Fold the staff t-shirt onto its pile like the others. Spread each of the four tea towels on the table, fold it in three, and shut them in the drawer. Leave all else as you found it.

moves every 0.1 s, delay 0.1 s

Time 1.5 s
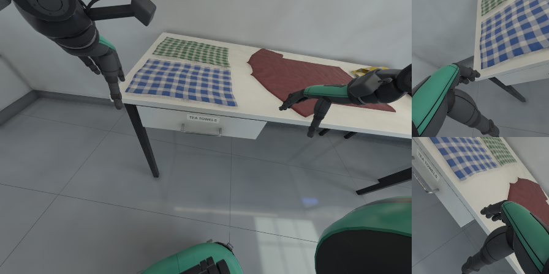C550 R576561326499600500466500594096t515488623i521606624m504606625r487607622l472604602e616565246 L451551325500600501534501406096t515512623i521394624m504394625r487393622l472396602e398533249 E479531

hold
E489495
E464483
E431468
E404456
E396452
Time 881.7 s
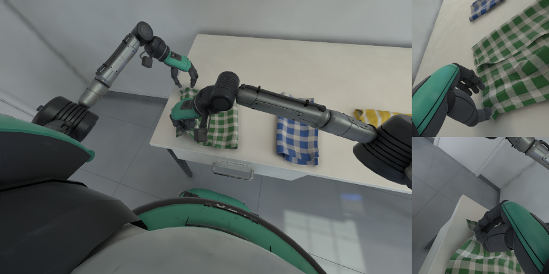C562 R476597309493600503405492531000t514549621i520556625m505549624r487549621l472551610e582557272 L472603369501600501400501493036t515479624i521428626m504428626r487427622l472425609e411565297 E517554

hold
hold
L501506500
L502514501
L503519501
L503517502
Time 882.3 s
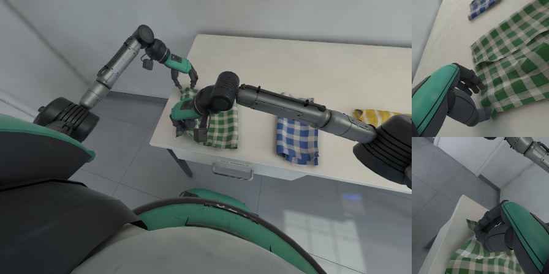C562 R476597309493600503405492531000t514549621i520556625m505549624r487549621l472551610e582557272 L472607370501600501400501493036t515479624i521428626m504428626r487427622l472425609e412567296 E517554

L502511501
hold
hold
hold
L500502500
L500506500
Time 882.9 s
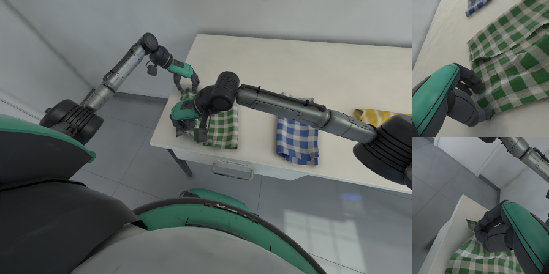C562 R476597309493600503405492531000t514549621i520556625m505549624r487549621l472551610e582557272 L473610370501600501400501493036t515479624i521428626m504428626r487427622l472425609e413568296 E517554

L500508499
L500508499
hold
hold
hold
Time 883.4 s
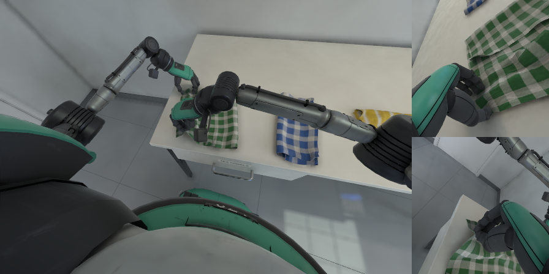C562 R476597309493600503405492531000t514549621i520556625m505549624r487549621l472551610e582557272 L473613370501600501400501493036t515479624i521428626m504428625r487427622l472425609e413568296 E517554

Lt501497500i500504500m500503500r500503500l500503500
Lt500495500i500506500m500505500r500505500l500505500
Li500506500m500505500r500505500l500505500
Lt500495500i500506500m500505500r500505500l500505500
Lt500495500i500506500m500505500r500505500l500505500
Lt500495500i500506500m500505500r500505500l500505500
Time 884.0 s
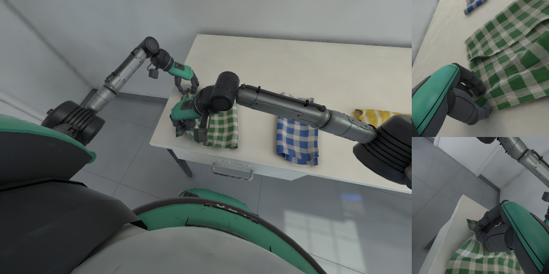C562 R476597309493600503405492531000t514549621i520556625m505549624r487549621l472551610e582557272 L473613370501600501400501493026t515475624i521434626m504433625r487433622l472431609e413568296 E517554

Lt500495500i500507500m500505500r500505500l500505500
Lt500495500i500507500m500505500r500505500l500505500
Lt500495500i500507500m500505500r500505500l500505500
Lt500495500i500508499m500505500r500505500l500505500
Lt500494500i500509499m500505500r500505500l500505500
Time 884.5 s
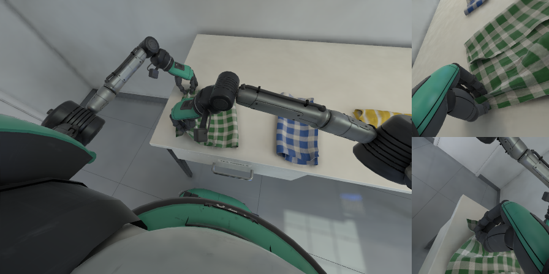C562 R476597309493600503405492531000t514549621i520556625m505549624r487549621l472551610e582557272 L473613370501600501400501493010t515468625i521443627m504442626r487441622l472440609e413568296 E517554

L499503500t500494500i500509498m500506500r500505500l500505500
Lt500493499m500506499r500506500l500505500
Lt500497499m500506499r500506500l500505500
Li500503499m500506499r500506500l500505500
Lt500495499m500504500l501504500
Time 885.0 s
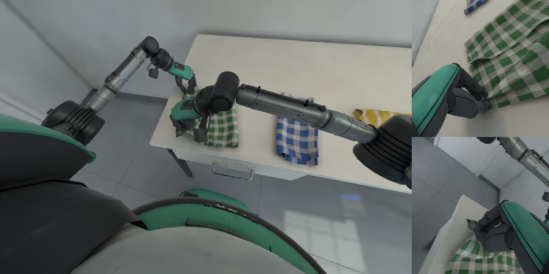C562 R476597309493600503405492531000t514549621i520556625m505549624r487549621l472551610e582557273 L473613370501600501400501493003t515466625i521449626m504448626r487449622l472447609e413568296 E517554

Lt502482495i499509497m500503498
Lt503468487i498516493m500506495
Lt505459480i497521490m501510494
Lm501510495
hold
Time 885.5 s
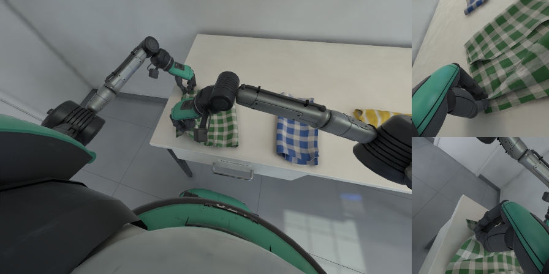C562 R476597309493600503405492531000t514549621i520556625m505549624r487549621l472551610e582557272 L473613370501600501400501493000t514464625i520450625m504450625r487453622l473451609e413568296 E517554

hold
hold
hold
Lt505463481
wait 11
L500500499
L501495499
R500499500500499501500 L502487499
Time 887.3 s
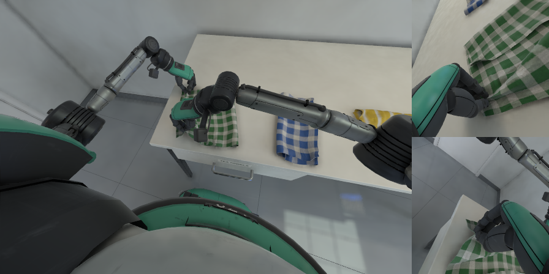C562 R476597309493600503405492531000t514549621i520556625m505549624r487549621l472551610e582557272 L473613370501600501400501493000t515463625i521449626m503451625r487453622l473451609e413568296 E517554

R501499500500498501500 L505479499
R501499499500498500500 L508475498
R502499499500498500500 L511475498
R502498499500498500500 L512477498500500501500
R504497499500498500500 L514481498
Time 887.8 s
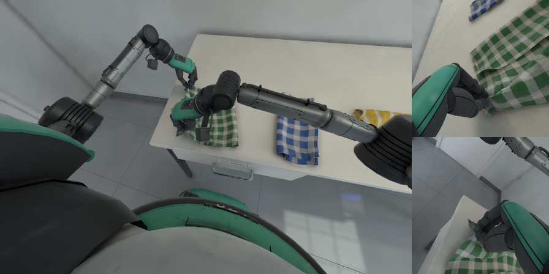C562 R477597309492600502405492529000t514549621i520556625m505549624r487549621l472551610e583557272 L477602369501600501400501493000t515462625i521449626m503451625r487453622l473451609e413566298 E517554

R509495499501498503500 L516484498499500504500
R516493499501499506500e520499488 L519488499499500506500
R524492499502500508500e528499482 L522490500500500508500
R529491499502500509500 L524493500500500509500
R530495499502500509500 L524497500499500510500
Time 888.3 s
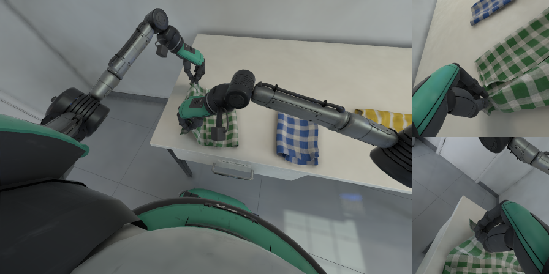C562 R484594309484599505405483527000t514549621i520556625m505549624r487549621l472551610e593556265 L486596369491600500401491493000t515462625i521449626m503451625r487453622l473451609e421563304 E517554

R529500499503500510500 L524500500499500510500
R528504499503500510500 L523503500500500510500
R528506498502500510500 L523504500500500511500
R526508499502499510500 L523507499500500511500
R525512499502499510500 L522510499500500510500
